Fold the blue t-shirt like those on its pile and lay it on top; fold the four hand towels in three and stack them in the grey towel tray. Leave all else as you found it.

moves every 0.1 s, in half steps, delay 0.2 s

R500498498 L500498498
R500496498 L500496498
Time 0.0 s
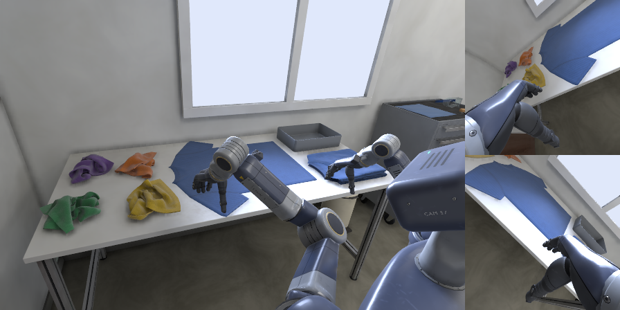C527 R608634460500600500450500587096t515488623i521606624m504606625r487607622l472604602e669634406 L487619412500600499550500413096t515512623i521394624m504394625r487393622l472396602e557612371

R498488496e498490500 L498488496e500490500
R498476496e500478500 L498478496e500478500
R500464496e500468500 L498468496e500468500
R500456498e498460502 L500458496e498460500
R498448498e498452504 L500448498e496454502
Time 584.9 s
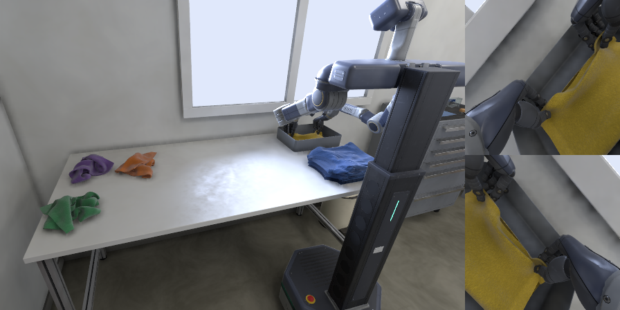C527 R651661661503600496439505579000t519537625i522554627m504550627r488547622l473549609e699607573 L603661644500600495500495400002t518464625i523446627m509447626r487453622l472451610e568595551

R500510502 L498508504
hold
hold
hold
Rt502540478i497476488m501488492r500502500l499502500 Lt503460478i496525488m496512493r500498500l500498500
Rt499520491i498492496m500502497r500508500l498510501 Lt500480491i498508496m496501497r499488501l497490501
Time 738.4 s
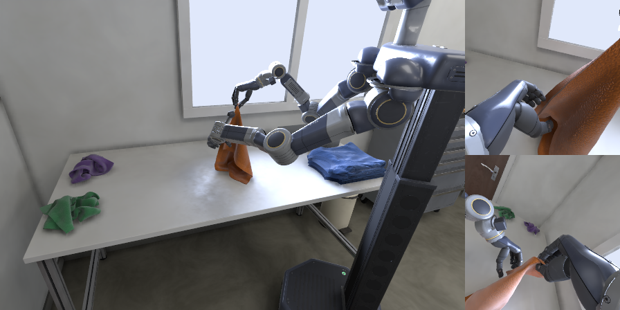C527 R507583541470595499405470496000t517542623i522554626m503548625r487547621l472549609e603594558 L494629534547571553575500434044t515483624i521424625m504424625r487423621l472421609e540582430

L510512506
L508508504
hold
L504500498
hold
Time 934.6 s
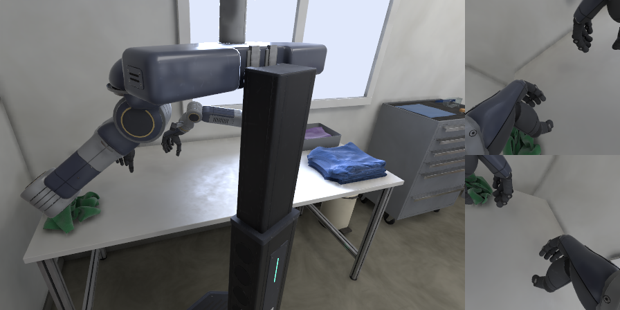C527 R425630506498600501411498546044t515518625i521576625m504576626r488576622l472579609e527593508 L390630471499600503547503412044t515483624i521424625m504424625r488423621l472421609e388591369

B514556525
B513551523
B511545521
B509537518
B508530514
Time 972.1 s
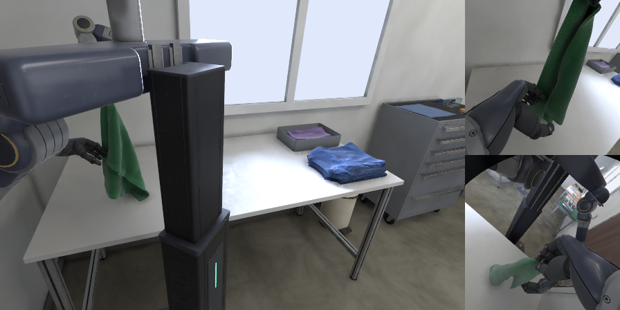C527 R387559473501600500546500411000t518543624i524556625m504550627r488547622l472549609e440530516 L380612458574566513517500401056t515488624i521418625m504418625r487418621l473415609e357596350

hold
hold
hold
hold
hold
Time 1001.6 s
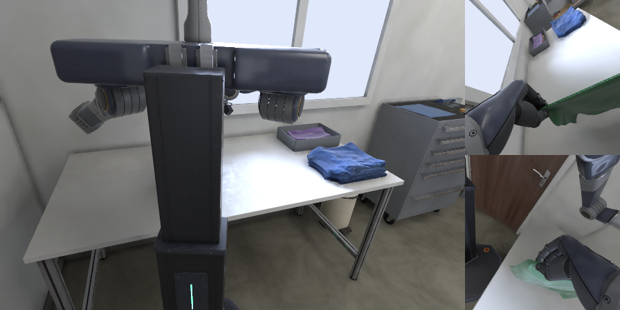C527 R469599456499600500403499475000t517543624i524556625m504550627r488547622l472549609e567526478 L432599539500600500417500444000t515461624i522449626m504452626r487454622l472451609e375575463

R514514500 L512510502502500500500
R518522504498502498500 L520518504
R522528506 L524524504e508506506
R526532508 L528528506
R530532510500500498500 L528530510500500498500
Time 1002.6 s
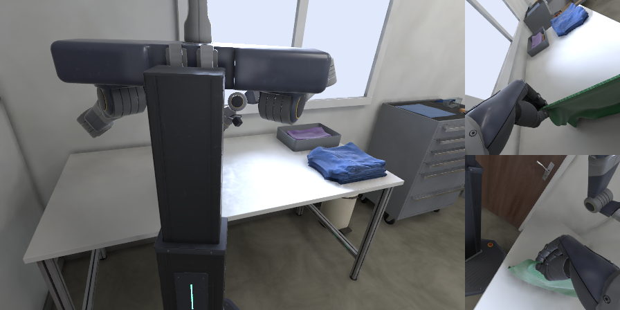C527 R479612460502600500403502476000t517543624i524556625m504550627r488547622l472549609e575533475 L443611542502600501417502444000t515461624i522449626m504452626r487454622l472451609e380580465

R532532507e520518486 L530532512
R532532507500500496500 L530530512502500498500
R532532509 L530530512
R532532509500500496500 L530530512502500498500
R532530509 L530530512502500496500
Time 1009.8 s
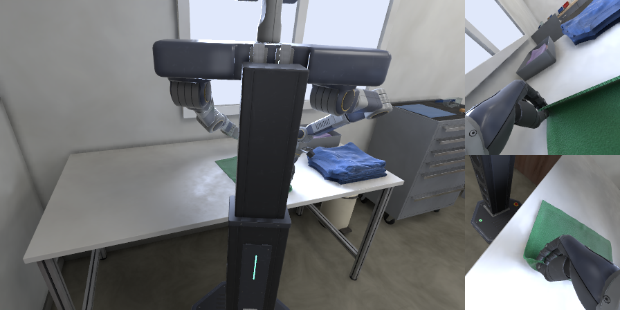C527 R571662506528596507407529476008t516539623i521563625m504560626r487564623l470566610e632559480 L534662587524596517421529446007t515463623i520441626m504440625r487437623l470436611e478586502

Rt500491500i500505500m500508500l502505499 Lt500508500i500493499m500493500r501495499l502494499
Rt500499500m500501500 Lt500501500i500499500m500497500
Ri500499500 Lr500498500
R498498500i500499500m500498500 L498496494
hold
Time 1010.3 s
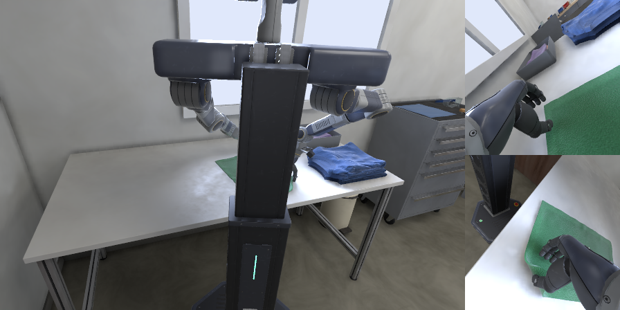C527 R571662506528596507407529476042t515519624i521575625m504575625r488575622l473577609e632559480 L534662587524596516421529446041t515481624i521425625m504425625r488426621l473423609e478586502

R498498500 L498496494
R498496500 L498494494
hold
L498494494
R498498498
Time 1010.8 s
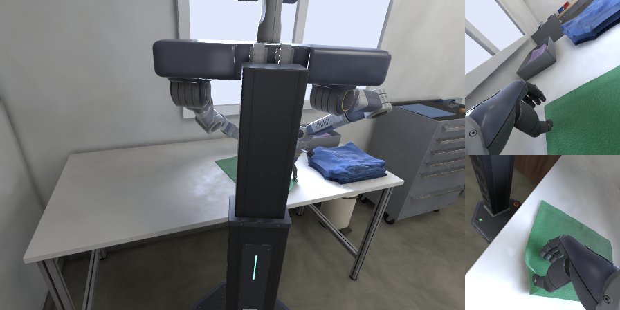C527 R571662506528596507407529476040t515519624i521575625m504574625r488575622l473577609e632559480 L534662587524596516421529446041t515481624i521425625m504425625r487425622l473423609e476587501

L498496494
R498498500
hold
R498498498
hold
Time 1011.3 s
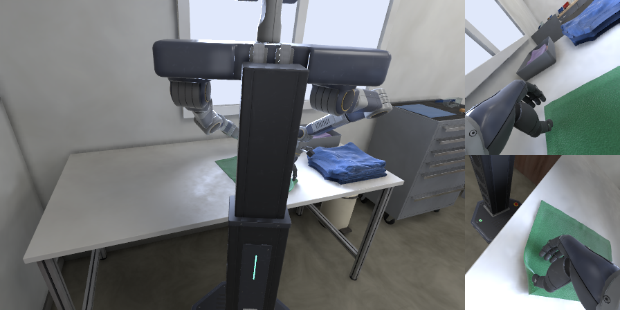C527 R570662506528596507407529476040t515519624i521575625m504574625r488575622l473577609e632559481 L534662586524596516421529446041t515481624i521425625m504425625r487425622l473423609e475588501

hold
hold
L498496494
L498494494
hold
hold
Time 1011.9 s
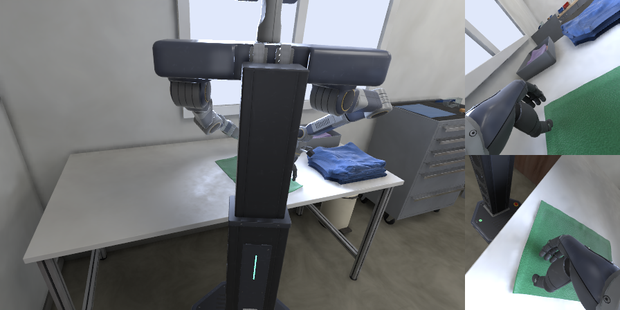C527 R570662506528596507407529476040t515519624i521575625m504574625r488575622l473577609e632559481 L534661586524596516421529446041t515481624i521425625m504425625r487425622l473423609e475588500

hold
B502496500
B507485500
B513471500
B517463500
B516463500
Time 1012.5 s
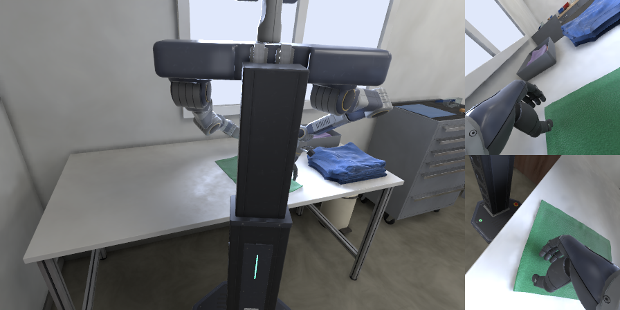C527 R573661508529595507408530476040t515519624i521575625m504574625r488575622l473577609e638559483 L537661587525595517421530446041t515481624i521425625m504425625r487425622l473423609e481588503

B512473500
B505488500
hold
hold
R494496496502500498500
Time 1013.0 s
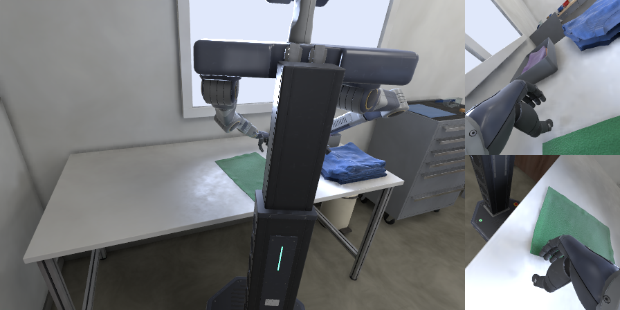C527 R590662514528596507407528476040t515519624i521575625m504574625r488575622l473577609e650559488 L554662594523596516420528446041t515481624i521425625m504425625r487425622l473423609e492589507

hold
hold
hold
hold
hold
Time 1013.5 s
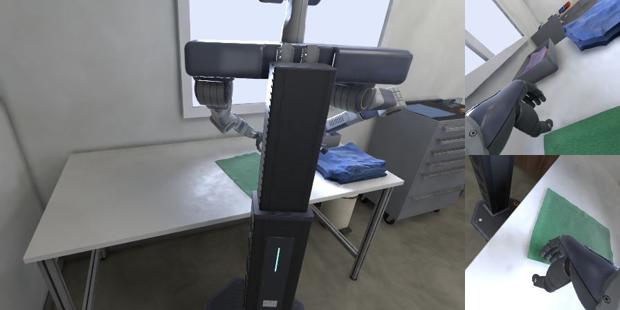C527 R589662514529596507407529476040t515519624i521575625m504574625r488575622l473577609e650559488 L552661593524596516421529446041t515481624i521425625m504425625r487425622l473423609e492588508

hold
R494480508500506502500t500498500i500502500m500502500r500502500l500502500 L490480494498496502500t500502500i500498500m500499500r500498500l500498500
R492462520500512504500 L484462490496492506500
R486452530498520506500 L478454484494488508500i500499500
R481450538498524506500 L474454482492484508500
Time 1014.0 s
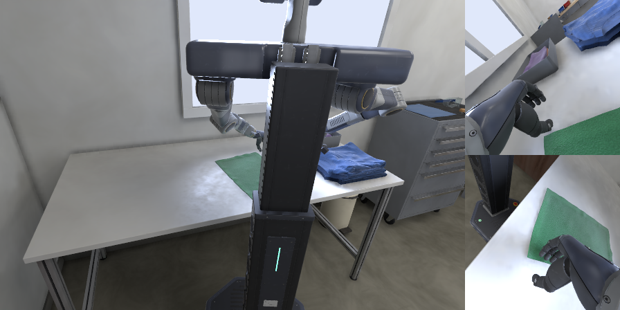C527 R588659515528596507406528479042t515518624i521576625m504575625r488576622l473578609e651557487 L551659593522596516422528444043t515482624i521424625m504425625r487424622l473422609e485591506

R479466544500528506500e496488510 L472468482492484506500
R479486548502532506500 L472484484494486502500
R479494550504534504500 L472494486494486502500
R479496550504532504500 L470494488494486502500
R481496550504532504500 L470494490496486502500
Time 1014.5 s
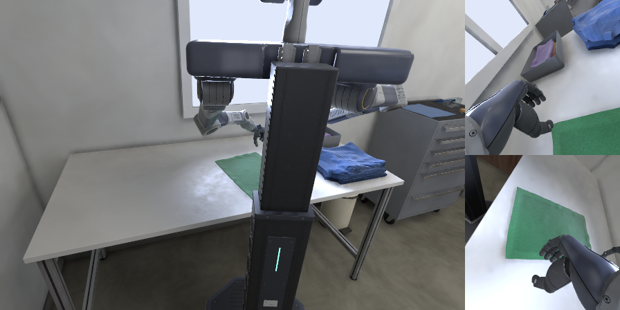C527 R583651527523597500403523504044t515517624i521576625m504576625r488576622l473578609e649555490 L543651589515598513428520433044t515483624i521424625m504424625r487424622l473421609e472592504

R481496550504532504500e484500520 L472494490496486504500
R483496550504532504500e482498522 L472494490494488504500e482496498
R485496550504532504500e480500522 L472494492494488502500
R485496552504532506500e480496522 L472494494496486502500
R485496552506532506500e478500522 L472498492496486504500
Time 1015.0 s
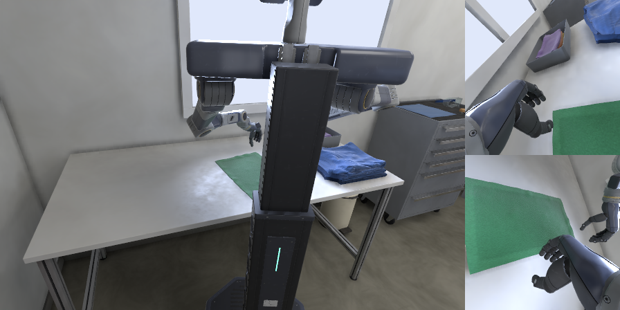C527 R577650541519598496408519535044t515517624i521576625m504576625r488576622l473578609e645556495 L535650587510599510437514424044t515483624i521424625m504424625r487424622l473421609e466592501

R485496552504534504500 L472496494496488504500
R485496550504534504500 L474496496494488504500
R487496552504532504500 L474496498494486504500
R489498554504532504500e470496526 L476496500496486502500
R487498554504532504500 L476498500496488502500
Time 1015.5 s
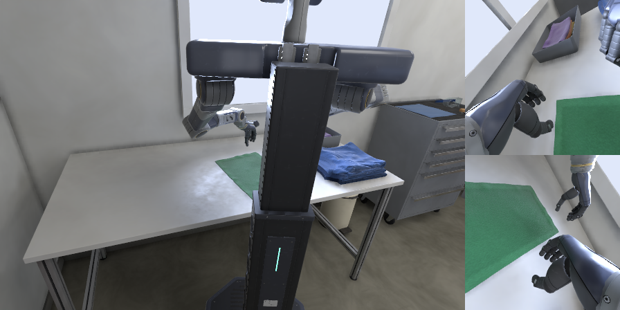C527 R573649556513599495423513562044t515517624i521576625m504576625r488576622l473578609e639555501 L528649586506600506447509416044t515483624i521424625m504424625r487424622l473421609e463593499

R489498554504532504500 L476498500496488504500
R489498552504534504500 L476496502496486504500
R489498552504534504500 L478496504496486504500
R491498554504532504500 L480498506494488504500
R493498554506532504500e462510521 L482498508494488502500
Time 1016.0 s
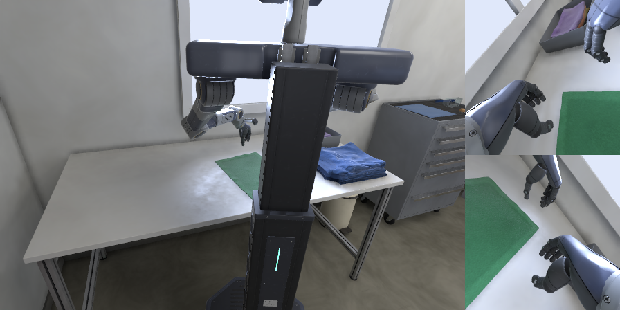C527 R570649572507600494445509583044t515517624i521576625m504576625r488576622l473578609e630556508 L521649587503600503458504409044t515483624i521424625m504424625r487424622l473421609e462593499

R493498552504532504500e458508521 L484498508496488502500
R493498546504528504500e462510517 L486498506498488502500
R495498536504522504500e468512513 L490498504498490502500
R496498526502516502500 L492498502496494502500
R498498512502508500500 L496498502498498502500
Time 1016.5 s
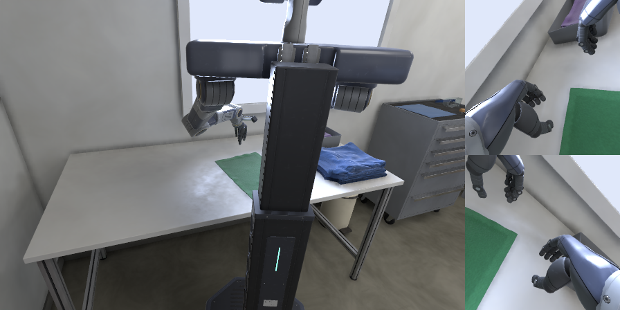C527 R567649586502600496471504596044t515517624i521576625m504576625r488576622l473578609e620558512 L517649590500600499469499405044t515483624i521424625m504424625r487424622l473421609e463591501

hold
hold
hold
hold
hold
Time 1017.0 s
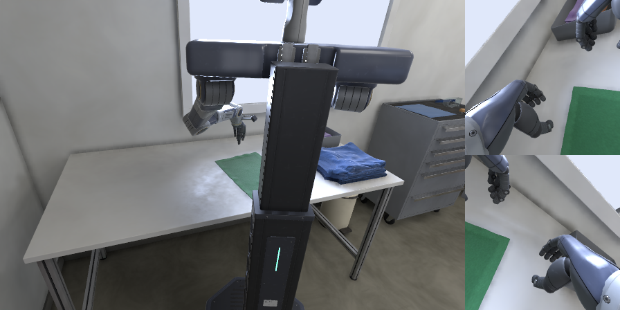C527 R567649589501600497476503597044t515517624i521576625m504576625r488576622l473578609e619559513 L516649590499600498471498404044t515483624i521424625m504424625r487424622l473421609e463591502

R502498498 L502500498
hold
hold
L500498498
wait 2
B500497503
B499490513
L502498498 B498480528
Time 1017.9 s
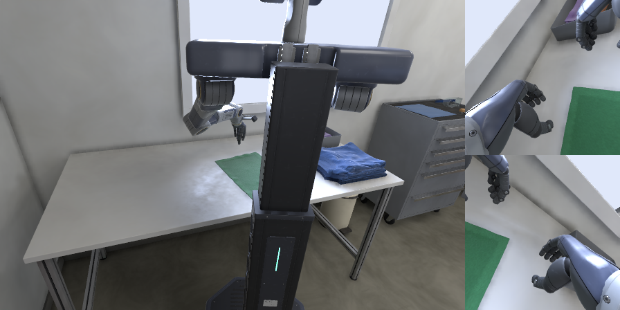C527 R567649589501600497476503597044t515517624i521576625m504576625r488576622l473578609e619559513 L516649590499600498471498404044t515483624i521424625m504424625r487424622l473421609e464591502

B498471542
B498462553
R506498498 B498455561
B498451568
B498450571
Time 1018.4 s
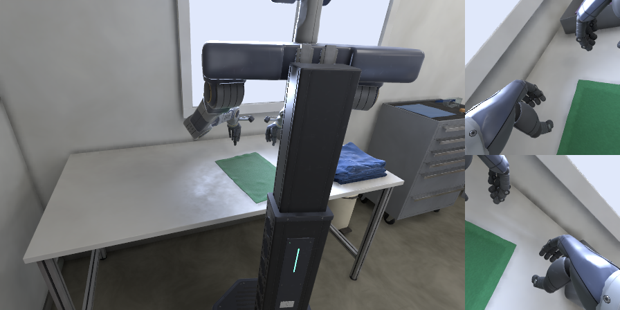C527 R558649591502600498462503592044t515517624i521576625m504576625r488576622l473578609e621559525 L507649585500600498485498401044t515483624i521424625m504424625r487424622l473421609e470591488

B498450571
B498452568
B498457562
B498463552
B498471541
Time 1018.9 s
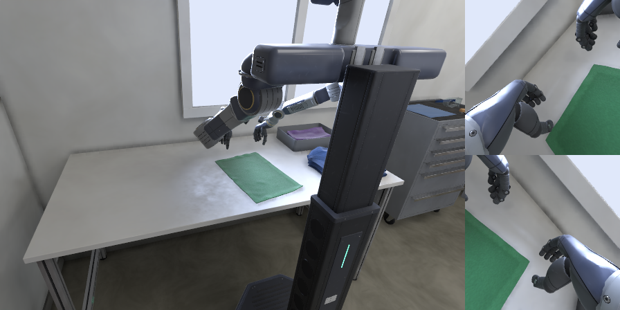C527 R542649591502600498439503579044t515517624i521576625m504576625r488576622l473578609e619559543 L494649571500600498511498401044t515483624i521424625m504424625r487424622l473421609e483591468

B498481528
B499491513
hold
hold
hold
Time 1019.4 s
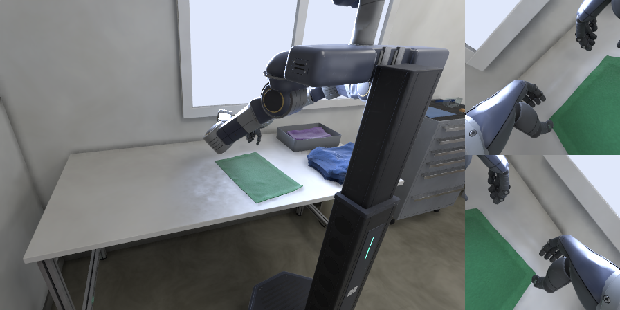C527 R535649590502600498430503572044t515517624i521576625m504576625r488576622l473578609e617559549 L490649565500600498522498403044t515483624i521424625m504424625r487424622l473421609e489591462

hold
hold
R502506498 L502506498
R500516498 L500516500
R498526498 L500526500
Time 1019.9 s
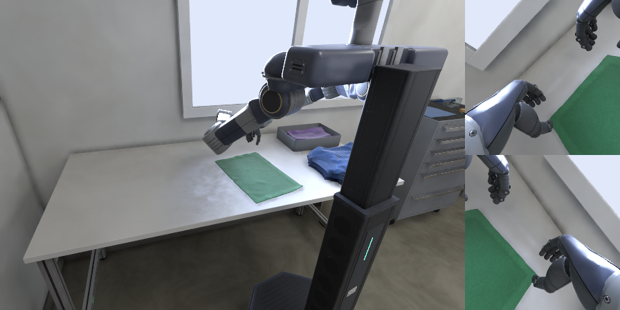C527 R535649590502600498431503572044t515517624i521576625m504576625r488576622l473578609e617559549 L490649565500600498522498403044t515483624i521424625m504424625r487424622l473421609e489591462

R500530502 L498530500
R500536502 L498534502
R500538500 L500538502
R500538500 L500538502
R500534500 L500534502
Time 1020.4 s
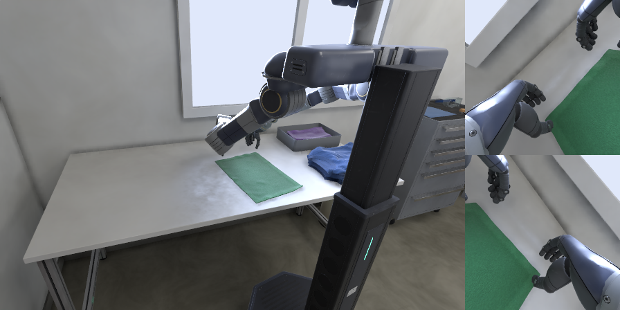C527 R534658590502600498430503572044t515517624i521576625m504576625r488576622l473578609e614566546 L489657566501600497522497403044t515483624i521424625m504424625r487424622l473421609e492592464

R500526500500500502500 L500526500
R500518498e486512492 L500518498
R502508498e488504496 L500508498
R502500498502500500500e494504496 L502500498500498500500
hold
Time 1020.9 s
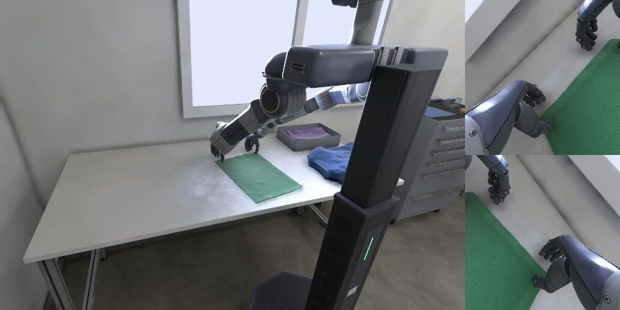C527 R534666591502600498430503572044t515517624i521576625m504576625r488576622l473578609e611571544 L489665567501600497522497403044t515483624i521424625m504424625r487424622l473421609e494593466

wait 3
R500496496 L500498498
hold
R500496494
hold
hold
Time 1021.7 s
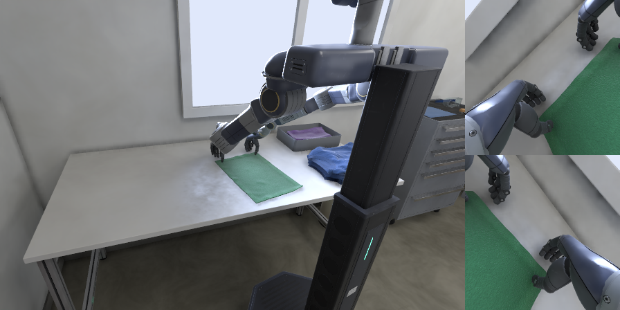C527 R534665591502600498430502572044t515517624i521576625m504576625r488576622l473578609e611571544 L489665567501600497523497403044t515483624i521424625m504424625r487424622l473421609e495592467

hold
R502500498 L500498496
R502502498 L500502496
R500504496 L502506496
R500504496 L502506498
R502504496 L502504498
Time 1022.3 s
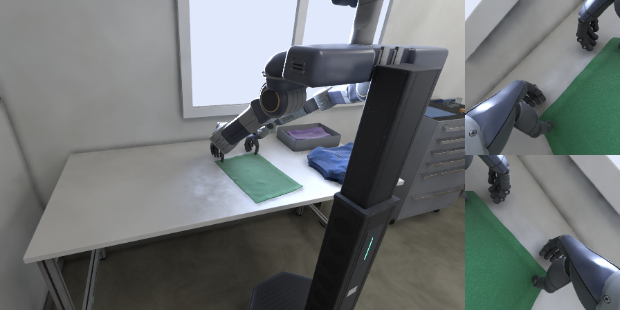C527 R534666591502600498431502572044t515517624i521576625m504576625r488576622l473578609e610572543 L488666566501600497523497403044t515483624i521424625m504424625r487424622l473421609e495592466

R502504496 L502504498
R502506496
hold
L500502498
hold
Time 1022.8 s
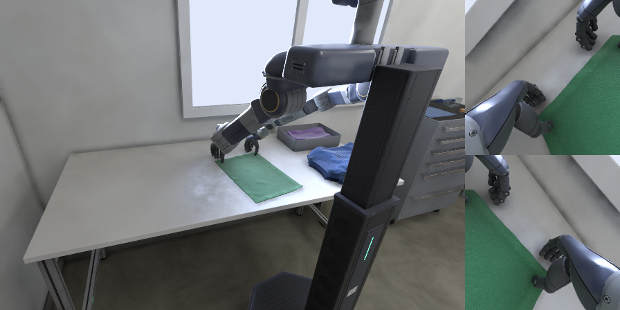C527 R533667591502600498430502572044t515517624i521576625m504576625r488576622l473578609e610572543 L489667566501600497523497403044t515483624i521424625m504424625r487424622l473421609e495592467

L500502498
Rt501501501 Lt501499500
R502506496 L502504496
hold
hold
R504508496
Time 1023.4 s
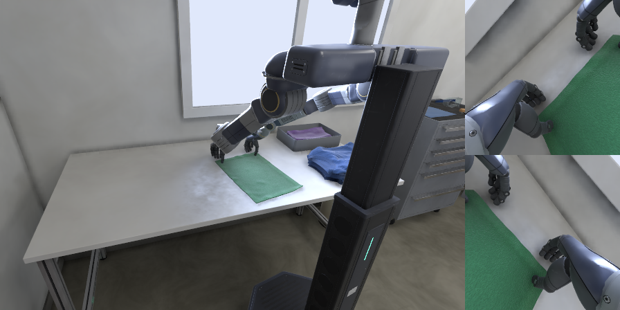C527 R533667591502600498430502572044t515517625i521576625m504576625r488576622l473578609e609572543 L489667566501600497523497403044t515483624i521424625m504424625r487424622l473421609e496592467

hold
Rt501501500
R502508496500500500500 L500504498
R502508496498500498500 L500504498498500500500
R502508496498500498500 L500504498496500500500
R502506496498500498500
R504508496496500496500 L502506498496500500500
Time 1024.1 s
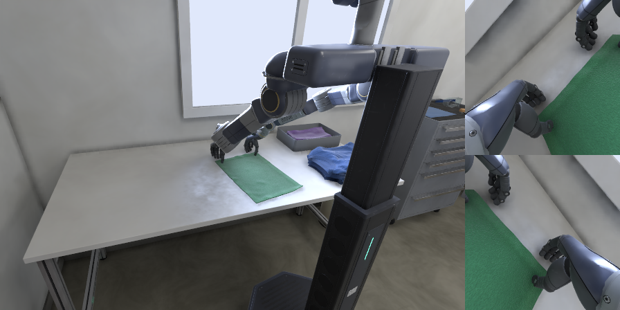C527 R533667591503600497430504572044t515517625i521576625m504576625r488576622l473578609e609573542 L489667567501600496523496403044t515483624i521424625m504424625r487424622l473421609e496592468

Rt502501499 Lt501499501
Ri500500501 L502506496496500498500
R504508494498500498500m500501501 Li500499501
Rt500501500 Lt500499500
Rt499500500m500501500
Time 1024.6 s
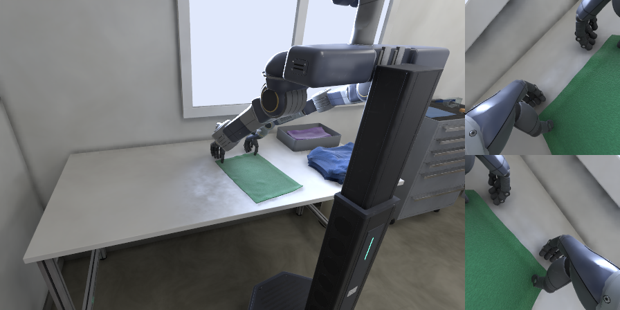C527 R533667591504600496431506572043t516518624i521576625m504576625r488576622l473578609e608573542 L489667567502600494523494403043t515483625i521424625m504424625r487424622l473421609e496591470

R504510494
Li501498500
R504510494498500496500i500502500
Lt500500499
L502506496
R506508492t500504500i500496500m500495500r500495500l500494500 L502506494t500494499i500504500m500504500r500505500l500504500
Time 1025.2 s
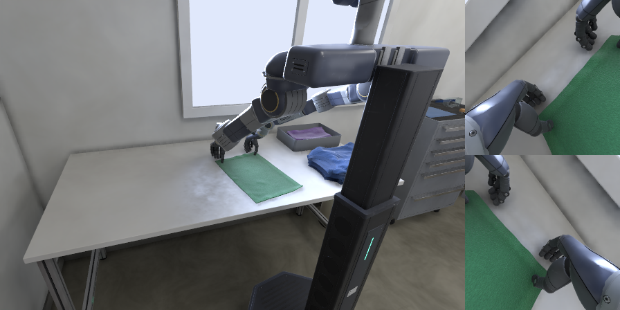C527 R533667591504600495431506572043t515518624i521575625m504577625r488576622l473578609e608573542 L489667567502600494523494403043t515482625i521424625m504424625r487424622l473421609e496591470

R508508490 L502506492t500495500
R510508490r500495500l500495500 L504506490m500504500r500505500l500504500
R510508488t499503500i500495500m500496500r500495500l500495500 L504506488t500497500i500505500m500504500r500505500l500504500
R512508488t499503500m500496500r500495500l500495500 L504506486t500496500m500504500r500505500l500504500
R512508486t500503500i500495500m500496500r500495500l500495500 L504506486i500505500m500504500r500505500l500505500
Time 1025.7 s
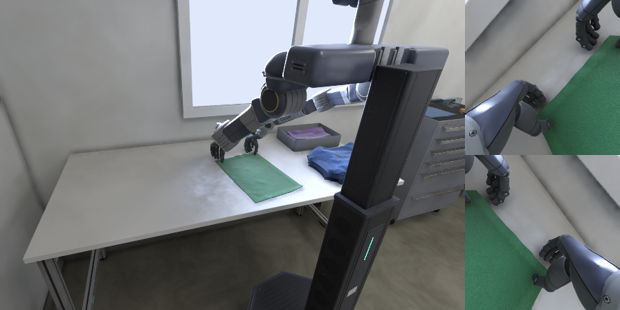C527 R533667591504600495431506572037t516521624i521575625m504572625r488571622l473572609e609573542 L489667566502600494523494403035t515478624i521426625m504429625r487429622l473426609e496591469

R510508488t500503500i500495500m500496500r500495500l500495500 L504506488t500497500i500505500m500504500r500505500l500505500
R510508488t500503500i500495500m500496500r500495500l500495500 L502506488t500497500i500505500m500504500r500505500l500505500
R510508488t500503500i500495500m500496500r500495500l500495500 L502506488t500497500i500505500m500504500r500505500l500505500
R510508488t500503500i500495500m500496500r500495500l500495500 L502508488t500497500i500505500m500504500r500505500l500506500
R510508488t500503500i500494500m500496500r500495500l500495500 L504508488t500497500i500505500m500504500r500505500l500506500
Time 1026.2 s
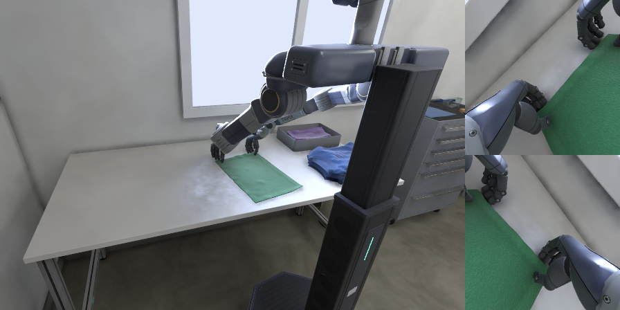C527 R535667590504600495431506572026t515526624i521570625m504565625r488563622l472564609e611572543 L489667565502600494523494403023t515472624i521433625m504435625r487437622l472433609e495592466

R510508488t500503501i500494500m500495500r500495500l500495500 L504508486t500497500i500505500m500505500r500505500l500506500
R510508488t500503501i500494500m500495500r500495500l500495500 L504508486t500497500i500505500m500505500r500505500l500506500
R512508488t500504500i500494500m500495500r500495500l500495500 L502510488t500497501i500506500m500505500r500505500l500506500
Rt500505500i500494500m500495500r500494500l500495500 L502508488i500506500m500505500r500505500l500506500
Rt500504500i500493499m500495500r500494500l500495500 Lt500496500i500507499m500505500r500506500l500506500
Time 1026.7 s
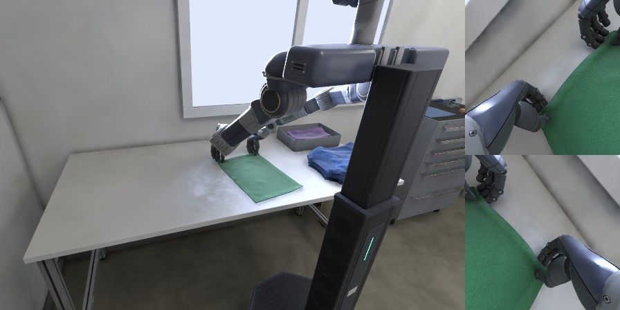C527 R536667588504600495431506572014t515532624i521564626m504558625r488555622l472556609e612571544 L490667563502600494523494403011t515467624i521439626m504442625r487445622l472443610e495594465

Rt500504500i500493499m500495500r500495500l500496500 Lt500495500i500507499m500505500r500505500l501505500
Rt500505500i500493500m500495500 Lt500494500i500507500m500506500
Rt500501500m500494500 L500510494t500498499i499507499m500507499
Ri500492499m500494499 Li499509498m500507499
Rt500511497i499492497m500496498 L500512494t502486496i499509497m501505497
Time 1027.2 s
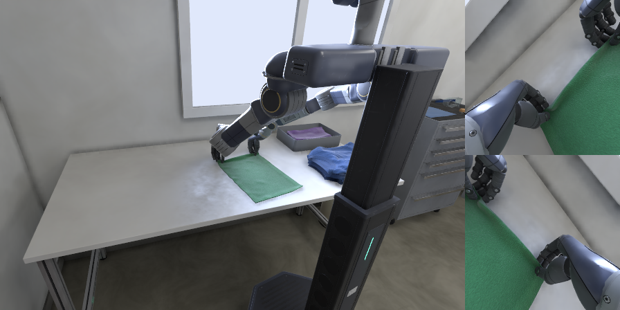C527 R536666588505600495431507572004t515536625i522557627m504552626r488547622l472550609e612571544 L490667562502600494523494403004t514464625i522445627m504447627r487453622l473451610e494594464

Rt502529489i498485493m501493495 Lt504468488i499515493m501508495
Rt505543478i497477489m501489493 Lt507455477i498522489m501511493
Rt506544474i498474487m501486492 Lt507453473i495524487m501514492
Li493523488
Rt506544474 Li496525486
